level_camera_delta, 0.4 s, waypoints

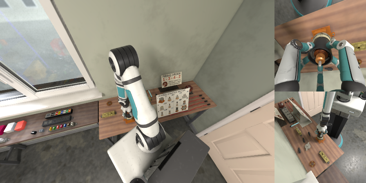R -87 838 440, 8 99 10, -58 -3 81, 64, tips 0 -40 146, 38 -12 146, 23 32 146, -23 32 146, -38 -13 146. Base. Camera 1008, 0 76 64, 100 0 0

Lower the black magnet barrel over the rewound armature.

R500502500500500500485t500527488i464511482m478469481r519468481l535513482 B500500500
